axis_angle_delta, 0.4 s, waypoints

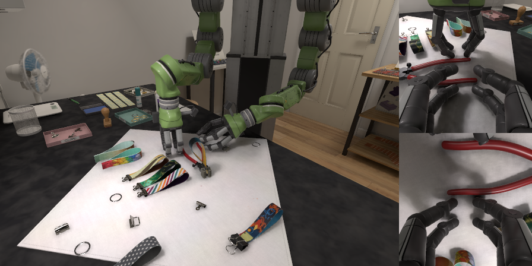R 492 -212 19, 0 0 -100, 82 57 0, 22, tips 18 -19 147, 18 19 146, -18 19 147, -18 -19 147. L 429 -120 34, 37 -83 -42, -91 -41 1, 22, tips 18 19 146, 18 -19 147, -18 -19 146, -18 19 146. Base. Camera 1100 56 414, -86 -24 -46, -27 96 0

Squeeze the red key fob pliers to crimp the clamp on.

right position: -0.1 0.2 0.0; gripper: 2.3; thumb: 0.0 0.0 0.0; index: 0.0 0.0 0.0; middle: 0.0 0.0 0.0; ring: 0.0 0.0 0.0
left position: 0.1 -0.1 0.0; thumb: 0.0 -0.1 0.0; index: 0.0 0.0 0.0; middle: 0.0 0.0 0.0; ring: 0.0 0.0 0.0
base: 0.0 0.0 0.0
